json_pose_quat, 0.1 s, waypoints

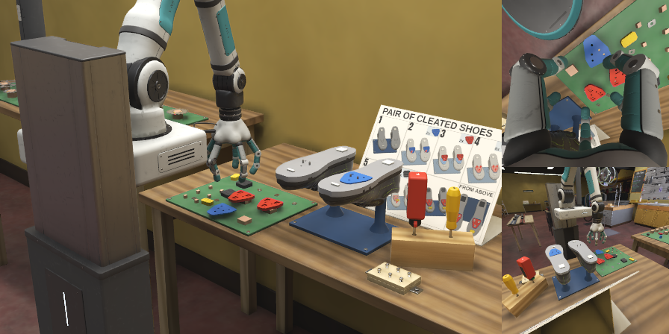R 427 95 137, 0 -1 -100, 100 1 0, 94, tips 0 -55 147, 52 -17 146, 32 44 146, -32 45 147, -52 -17 147. Base. Camera -800 -1197 809, 66 66 -35, 70 -71 -2
{"arm": {"position": [0.427, 0.095, 0.137], "rotation": [0.003, 0.703, 0.711, -0.002], "gripper": 0.094, "thumb": [0.000, -0.055, 0.147], "index": [0.052, -0.017, 0.146], "middle": [0.032, 0.044, 0.146], "ring": [-0.032, 0.045, 0.147], "little": [-0.052, -0.017, 0.147]}, "base": [0.000, 0.000, 0.000]}

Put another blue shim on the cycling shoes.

{"arm": {"position": [0.418, 0.128, 0.076], "rotation": [0.000, 0.683, 0.730, 0.000], "gripper": 0.095, "ring": [-0.033, 0.045, 0.147]}}
